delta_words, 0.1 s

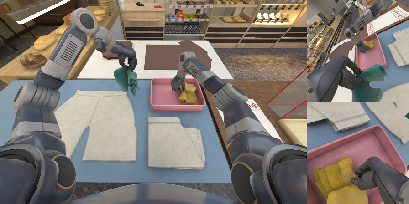R 199 556 497, 46 88 13, -79 47 -40, 3, tips 23 32 125, 21 52 126, 3 48 126, -12 47 122, -28 88 110. L -116 329 438, -1 100 0, -93 0 -38, 4, tips 14 -30 125, 21 -48 125, 9 -51 126, -13 -48 121, -27 -50 109. Base. Head 0 54. Camera 612, 0 81 58, 100 0 0

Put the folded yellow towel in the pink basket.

R right 1 down 2 near 1 cw 1 tipleft 1 close 3t497538481i497476488m503489493r500500500l500501500 L right 0 close 4t506460482i497521489m496513493r502504498l500500500 B500500500
